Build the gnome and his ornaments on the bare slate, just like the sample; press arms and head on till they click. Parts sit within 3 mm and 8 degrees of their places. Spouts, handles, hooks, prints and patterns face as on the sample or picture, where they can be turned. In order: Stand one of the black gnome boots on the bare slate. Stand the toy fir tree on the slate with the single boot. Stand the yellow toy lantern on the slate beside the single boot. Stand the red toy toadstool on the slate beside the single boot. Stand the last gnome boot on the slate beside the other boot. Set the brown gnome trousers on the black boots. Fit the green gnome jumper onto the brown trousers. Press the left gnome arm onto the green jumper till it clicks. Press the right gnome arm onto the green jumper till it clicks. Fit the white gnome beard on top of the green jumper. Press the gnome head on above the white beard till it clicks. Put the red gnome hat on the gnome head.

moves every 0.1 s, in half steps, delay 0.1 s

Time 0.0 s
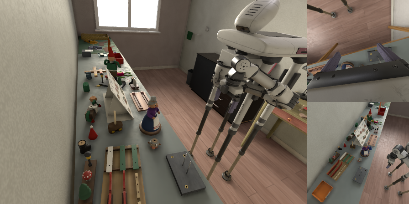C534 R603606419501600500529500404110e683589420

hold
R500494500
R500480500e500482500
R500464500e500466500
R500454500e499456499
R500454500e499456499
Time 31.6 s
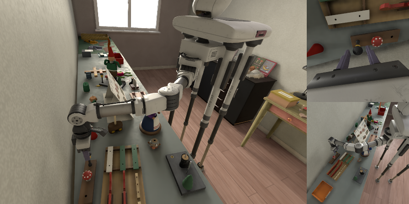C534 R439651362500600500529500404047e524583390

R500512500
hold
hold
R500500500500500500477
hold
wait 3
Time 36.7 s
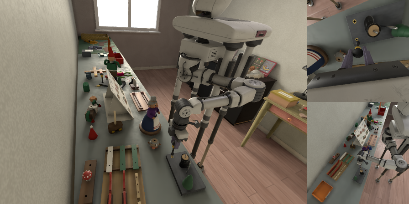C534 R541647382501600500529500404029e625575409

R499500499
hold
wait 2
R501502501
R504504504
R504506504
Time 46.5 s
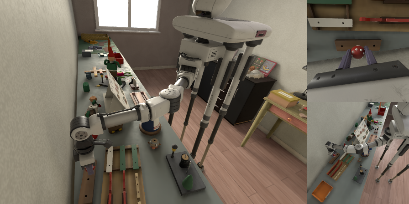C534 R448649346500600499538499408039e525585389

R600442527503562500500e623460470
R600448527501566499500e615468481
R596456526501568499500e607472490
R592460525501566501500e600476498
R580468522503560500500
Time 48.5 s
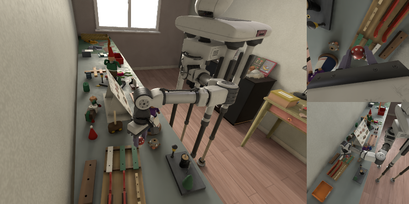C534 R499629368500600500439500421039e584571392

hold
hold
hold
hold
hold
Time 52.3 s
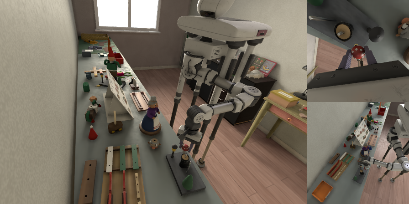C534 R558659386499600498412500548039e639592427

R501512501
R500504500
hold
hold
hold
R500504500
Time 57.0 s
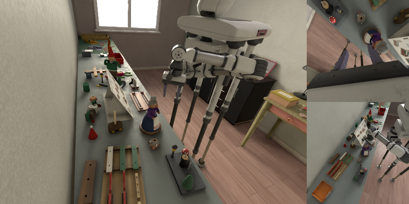C534 R531602427501600497402501519058e622552418

R434494619503482503500e382498437
R435498620504480501500e358500439
R437502621503480500500e337502450
R438506623503480500500e325502466
R441508623504480501500e315508484
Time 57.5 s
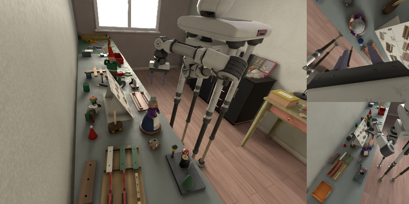C534 R514601459501600497400501501058e588548404

R442510624504480501500e312510506
R442514624503480500500e313512528
R444516622503480500500e321514549
R445518624503480500500e334512567
R447520625503480500500e346520581
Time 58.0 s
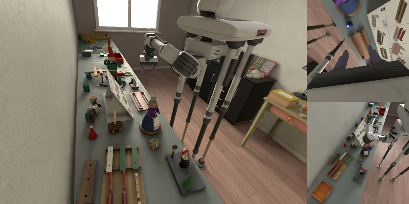C534 R498604491501600499402501483058e538550407

R450522625501482501500e365516593
R451524624501482501500e382512601
R451526624503482500500e394524606
R452528625503482500500e408522611
R454532623501482501500e425510616
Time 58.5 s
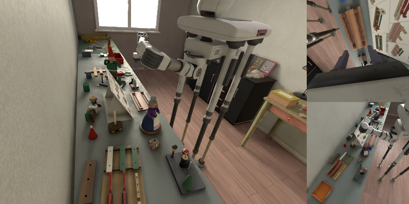C534 R485610524501600499406501466058e502554432

R455534622501482501500e439506618
R458536622501482501500e449512617
R458540622501484501500e458520619
R459544620501484501500e466526619
R463552619501486501500e475530618
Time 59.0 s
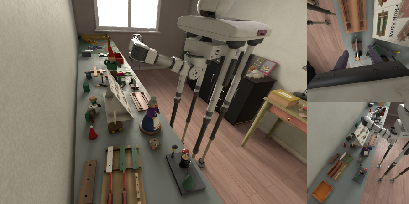C534 R473619556501600500413501452058e486557464

R466558616501486501500e482536617
R470568612501488501500e490544614
R474580601501488501500e497552603
R480588580501490501500e500554585
R487588559e504550564
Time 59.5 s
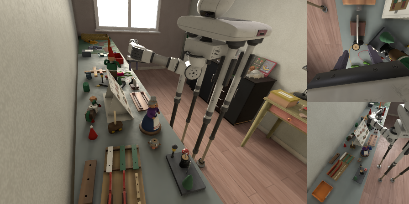C534 R465636586501600500419501441058e481568495

R491576536
R495562517
R496546507
R497532503
R497518500
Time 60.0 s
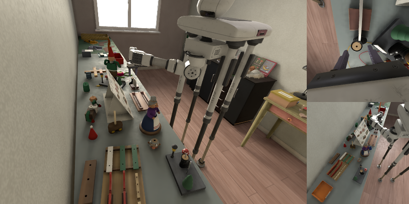C534 R463653593501600501420501441058e482579506

hold
hold
hold
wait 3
R503508500500506500500
R506518500499514501500
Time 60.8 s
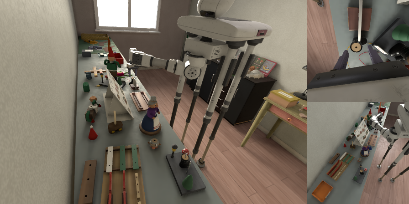C534 R463654593500600501419501441058e482580506

R507534498499518501500
R506544500500518500500e500518506
R504540501500512500500
R501526501
R500512500
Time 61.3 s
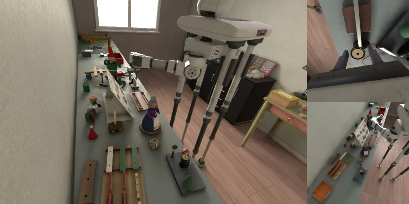C534 R465663593500600500412500452058e482584507

hold
hold
R500500500500500500475
hold
hold
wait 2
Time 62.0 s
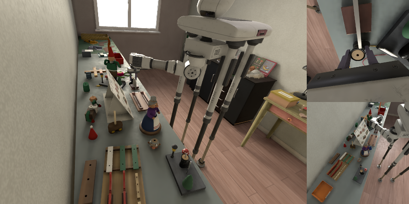C534 R465664593500600500412500452038e482585507

hold
hold
R500500500500500500495
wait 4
R500480500
R500458500500498500500
R500436497500494500500e498464493
R500420494499490499500e500454489
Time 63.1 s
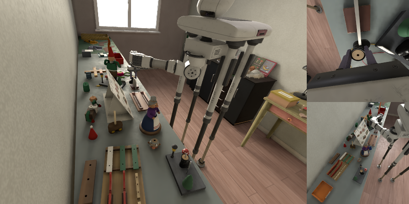C534 R465658593500600500413500451038e482583506

R500396489499484499500e499442483
R504380481500478500500e502434474
R506370470500472500500e504428463
R507372457500470500500e505428453
R509378440500468497500e509428440
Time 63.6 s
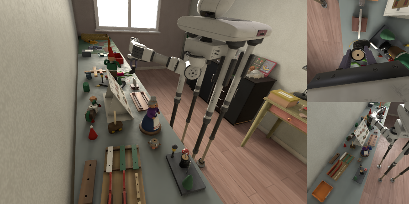C534 R465631588499600500422500437038e482567500

R511386426500464497500
R518398410499462499500e508458415
R523412399499462499500e510472403
R524426389500462500500e520466393
R527438380499460499500e530468386
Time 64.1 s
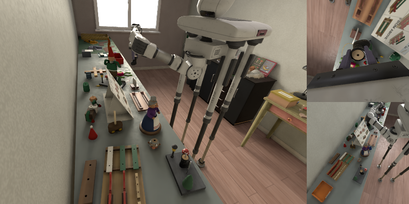C534 R471600564500600500450500413038e485552479

R532450374499458499500e528494384
R535462371499456499500
R536470370500456497500
R536476370500456497500
R539482370499454499500e580492381
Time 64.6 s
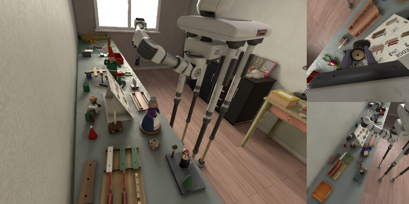C534 R480589530500600500488500401038e496548447

R540486371500454500500e591496388
R539490378500458500500e592504397
R536494391500462497500e587510415
R525498420500470497500e570510439
R519500444499480499500e554506460
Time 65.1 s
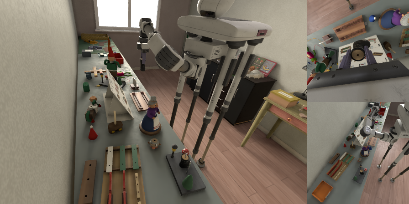C534 R491586499500600500527500404038e520548419

R514500456500484500500e553494470
R513500460500486500500e550494473
R509500476500492500500e529496486
R503500491e510500495
hold
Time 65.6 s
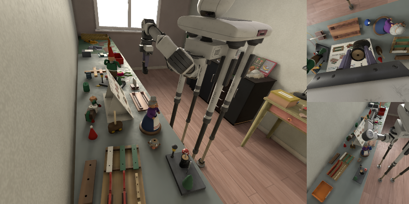C534 R495586490500600500538500407038e533548411

hold
R508500480500492500500
R515500457500484500500
R522500441500480500500
R526502431500476500500
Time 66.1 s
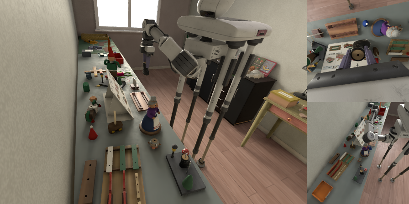C534 R497586484500600500545500411038e537549408

R533504411500468500500
R541506391499460499500e642506468
R548506378499456499500e661502480
R552506376499456499500e666498498
R552510376500456500500e653506511
